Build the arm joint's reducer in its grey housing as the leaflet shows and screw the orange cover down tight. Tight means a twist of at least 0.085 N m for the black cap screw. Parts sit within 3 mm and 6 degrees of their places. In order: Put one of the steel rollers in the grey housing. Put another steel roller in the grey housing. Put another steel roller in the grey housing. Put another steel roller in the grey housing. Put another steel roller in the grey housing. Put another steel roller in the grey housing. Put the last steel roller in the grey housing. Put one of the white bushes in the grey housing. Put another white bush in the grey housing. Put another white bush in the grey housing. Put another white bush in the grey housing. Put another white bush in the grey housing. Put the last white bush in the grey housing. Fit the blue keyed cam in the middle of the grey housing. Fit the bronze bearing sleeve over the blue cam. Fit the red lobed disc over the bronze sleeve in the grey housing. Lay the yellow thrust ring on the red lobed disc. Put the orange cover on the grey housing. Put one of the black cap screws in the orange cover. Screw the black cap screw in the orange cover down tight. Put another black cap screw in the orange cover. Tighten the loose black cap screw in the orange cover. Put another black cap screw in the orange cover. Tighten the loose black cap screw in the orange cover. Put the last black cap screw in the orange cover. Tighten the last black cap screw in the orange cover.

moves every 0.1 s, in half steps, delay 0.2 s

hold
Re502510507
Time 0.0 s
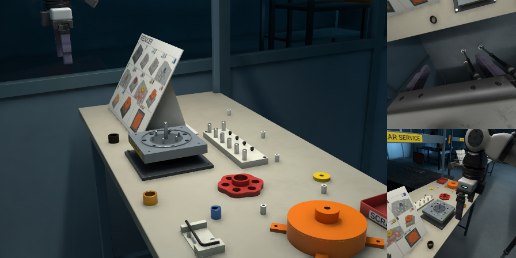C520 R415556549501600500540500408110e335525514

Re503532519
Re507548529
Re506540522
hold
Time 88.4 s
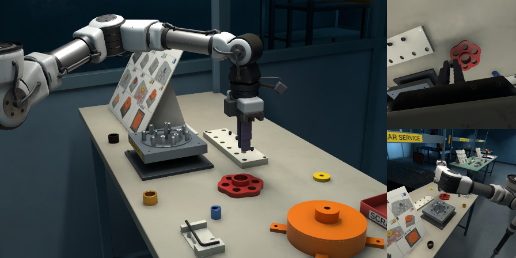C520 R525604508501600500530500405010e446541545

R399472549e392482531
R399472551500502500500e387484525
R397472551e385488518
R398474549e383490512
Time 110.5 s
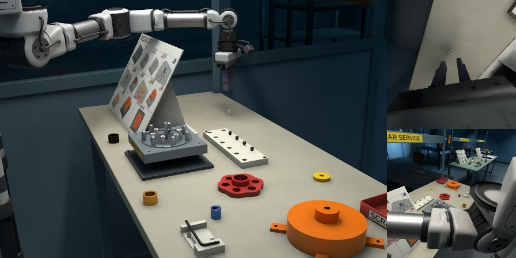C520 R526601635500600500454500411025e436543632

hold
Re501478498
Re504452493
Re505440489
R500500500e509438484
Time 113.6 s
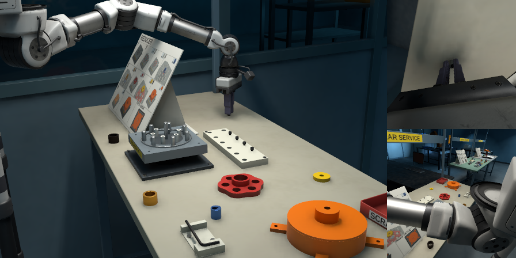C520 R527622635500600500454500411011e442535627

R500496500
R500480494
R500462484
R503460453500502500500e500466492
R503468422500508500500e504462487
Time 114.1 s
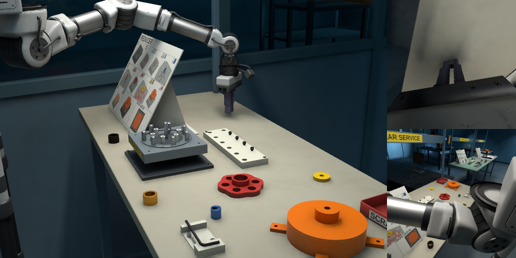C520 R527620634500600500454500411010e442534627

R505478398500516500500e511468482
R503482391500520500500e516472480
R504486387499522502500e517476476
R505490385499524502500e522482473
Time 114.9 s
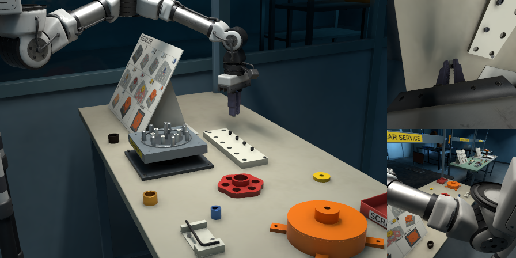C520 R529612595500600501434501425010e446524619

R503498397500522500500e533498463
R503496414500518500500e527498468
R497494437498514499500e518496478
R487494455498512499500
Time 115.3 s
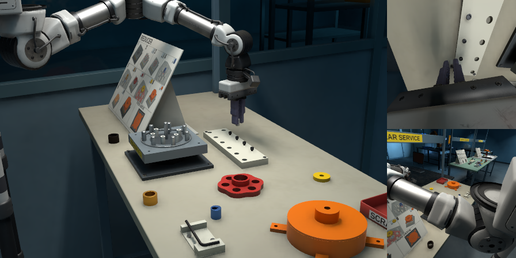C520 R530611573500600500423501436010e453525613

R460498464500514500500
R433500465500516500500e477494523
R415490464500520500500e466492534
R408472464499522502500e462498539
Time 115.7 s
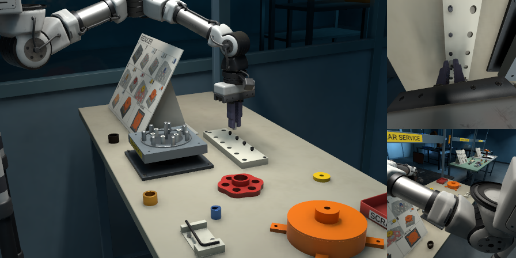C520 R525611564501600500417501444010e454524611

R408452464499522502500e463500537
R410442465499520502500e465510536
R412440465500514500500e465496530
R410446465e471498523
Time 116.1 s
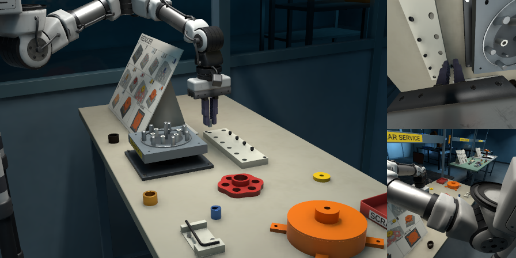C520 R507604556501600500410501457010e447523618

R410464465499502502500e478508521
R418482467e486510515
R437498474
R457508482
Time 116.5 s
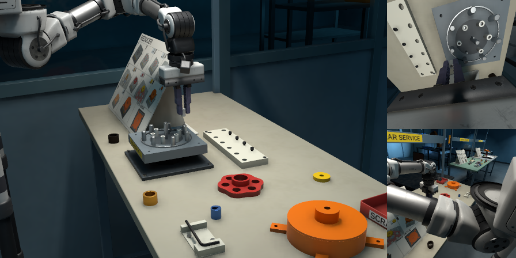C520 R489595549501600500408501462010e441523624

R476526489
R489538495
R496530499
hold
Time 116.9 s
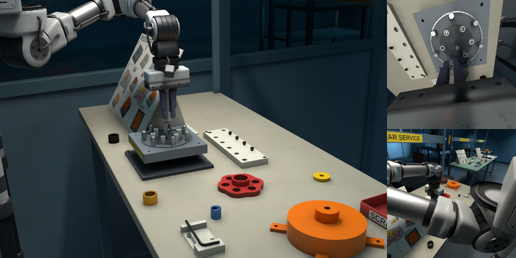C520 R481599546500600500408500462010e440525625

hold
hold
R502502501
R502504499
R502508499502500501500
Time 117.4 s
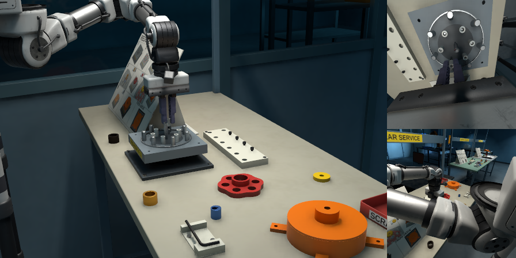C520 R481601546500600500408500462010e441526625

R501508498
R500508500
R500508500
R500508500
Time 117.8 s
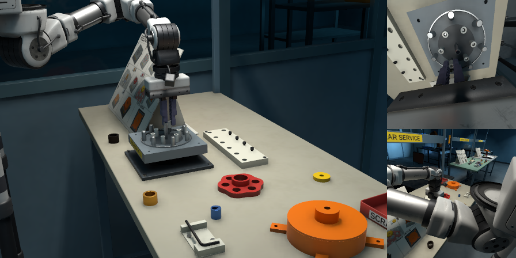C520 R481602545500600501408500462010e442526624

R500510500
R500512500
R500514500
R500512500
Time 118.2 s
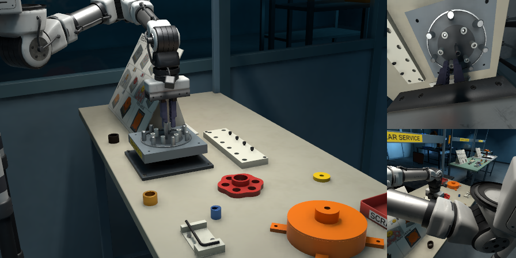C520 R481604545500600500408500462010e442528624

R499512502
R499508502e498494501
Re498494499
hold
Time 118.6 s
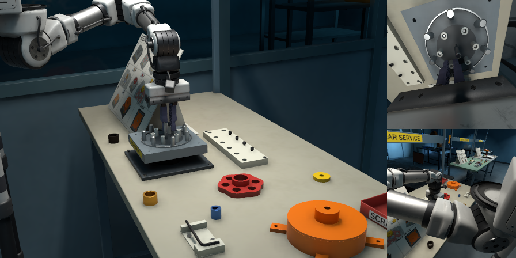C520 R481606545500600501408500462010e443529624

hold
hold
R500500500500500500510
R500500500500500500506
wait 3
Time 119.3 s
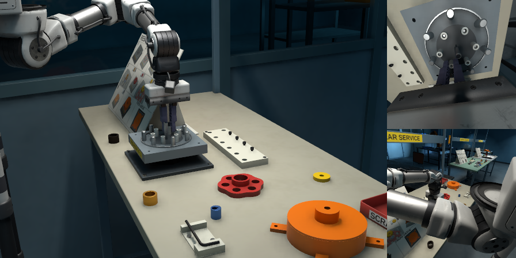C520 R481606545500600500408500462010e442528624

hold
R500492500500500500519
R500478500
R503460497
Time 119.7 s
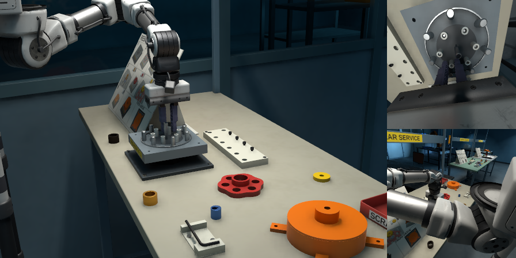C520 R481606545500600500408500462016e442528624

R506444487
R510444472e514472479
R515456452500502500500e531472463
R523476432
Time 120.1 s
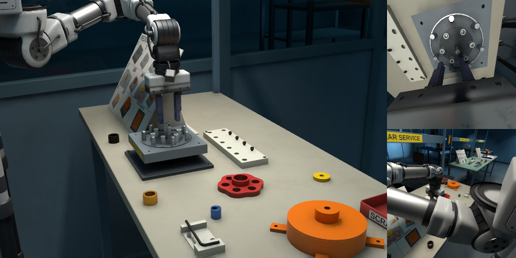C520 R482596543500600500408500462035e443524623

R530492413500504500500
R533508401500504500500e574504419
R535518397500506500500
R534524397
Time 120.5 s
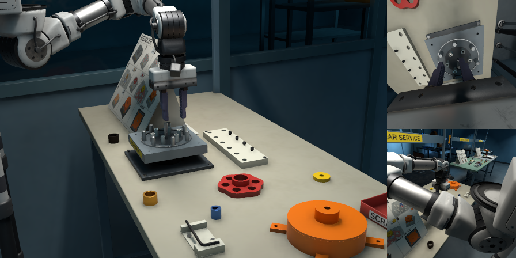C520 R486593529500600500407500463035e451522614

R535528397501504498500e563524407
R535530397501504498500e555524405
R535532397498506499500e547524403
R534532399498506499500e541530405
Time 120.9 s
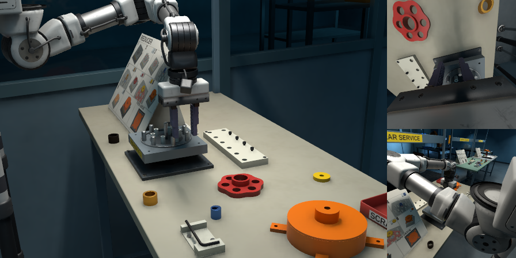C520 R493598508500600501406500466035e465525595

R536532400e533528401
R534532399501504498500e528530398
R535530397501506498500e521534400
R533530401e516536398
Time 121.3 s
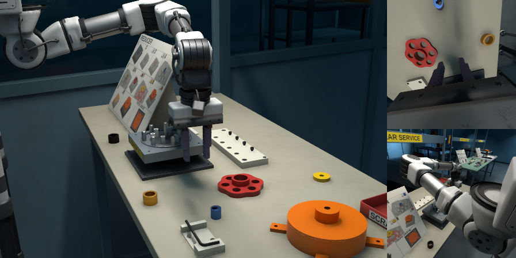C520 R500605488500600501405500469035e474531575

R534530406498502499500e508534405
R529528419498502499500e501524415
R521524439e499524435
R514518463e498518462
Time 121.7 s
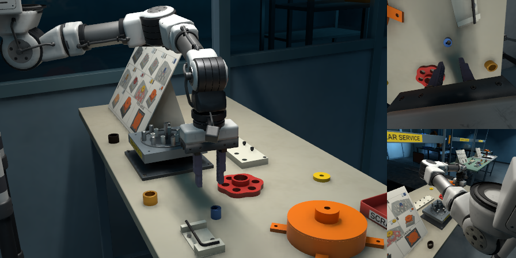C520 R507610468499600501404500472035e477538554

Re499506481
hold
hold
hold
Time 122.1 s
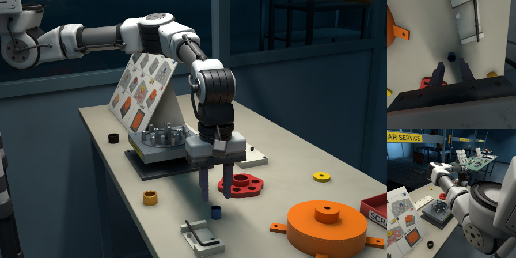C520 R509614462500600501404500472035e477541544

R499518498498504499500
R500536494498506499500
R499546496500506500500
R501538496
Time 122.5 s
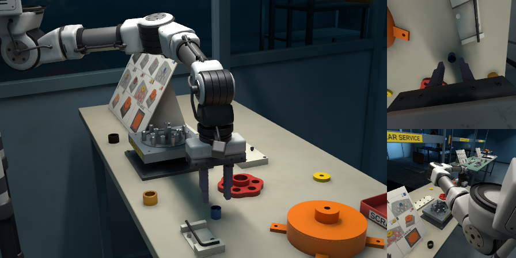C520 R509617461500600500403500475035e477543544

R498524499
hold
hold
R502498501500500500477
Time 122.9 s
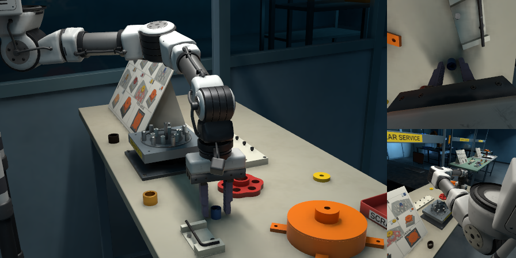C520 R509622461500600500403500476035e477546543

hold
R500500500
hold
hold
hold
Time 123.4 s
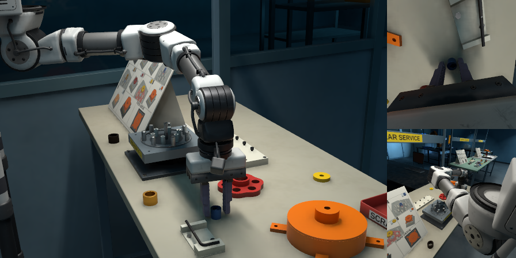C520 R509622461500600500403500476024e477546543

R499496502
R499478504
R495458511500502500490
R487450532500510500500e501462542
R479452554500520500500e501460565
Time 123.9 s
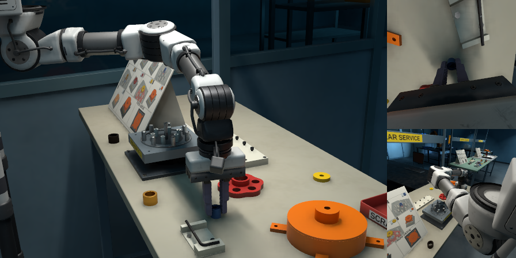C520 R509620461500600500403500476020e477545544

R476464566500530500500e500468577
R474474563500538500500e497478572
R477478562500540500500e495478565
R477478560502540501500
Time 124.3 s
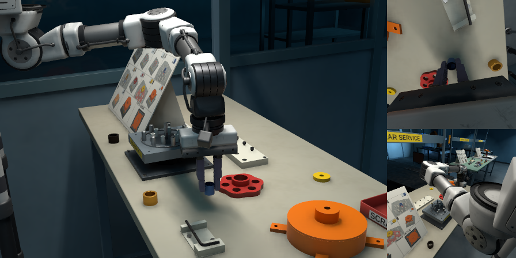C520 R505611470501600500401501488020e478539555

R477478560501540502500
R477478560501540502500
R477480562500540500500e485482562
R475478561500540500500
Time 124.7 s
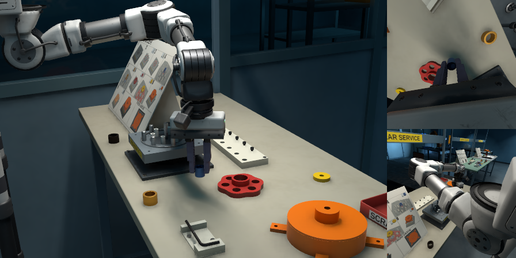C520 R500606484501600500402501520020e475535572

R475478560500538500500
R477478560500538500500
R477480560502540501500
R477480560501540502500e473486559
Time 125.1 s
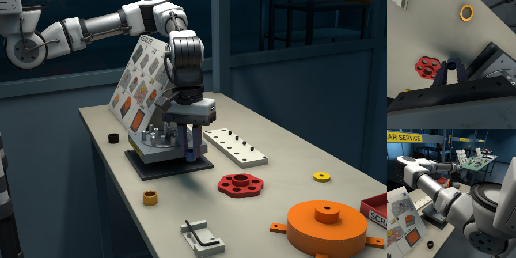C520 R496602495501600499410501543020e473532582

R475480560501540502500
R477478560500538500500
R477478562500538500500
R477478562500540500500
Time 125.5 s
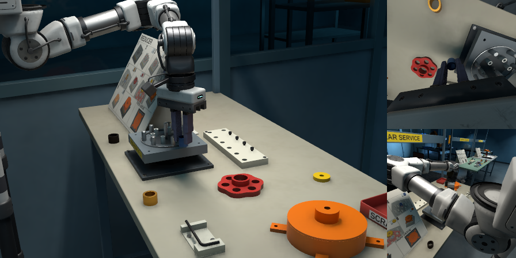C520 R491598507501600500425501566020e467530594

R475480560502540501500e462492556
R475480561502538501500e457490557
R473480569502534501500e449492563
R472482573500528500500e445502566
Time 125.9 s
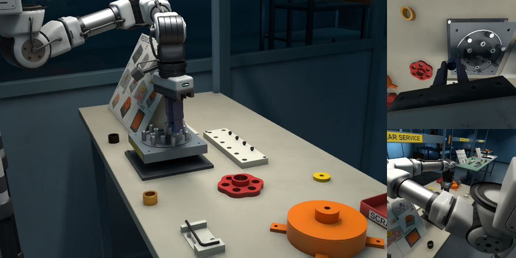C520 R486594519502600499446501584020e460529606

R477496562500518500500e452506553
R484510543
R492512521
hold
